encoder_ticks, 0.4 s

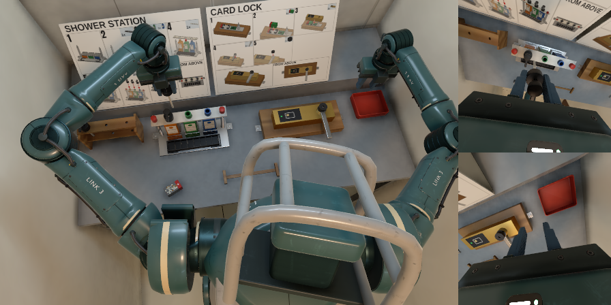R joints 84 44 -83 61 -95 90 17, 581 -357 190, 1 0 -100, 0 -100 0, 34. L joints 118 50 -113 92 -72 88 49, 491 279 305, 1 -1 -100, 17 -98 1, 31. Torso joints 443. Base. Camera 8 100 1089, 35 0 -94, 0 -100 0
3007,2543,1104,2747,964,3076,2246,34,3394,2611,763,3095,1229,3052,2602,31,443,0,0,2048

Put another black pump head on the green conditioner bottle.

3005,2544,1104,2747,964,3075,2246,34,3360,2558,746,3112,1223,2986,2661,15,444,0,0,2048
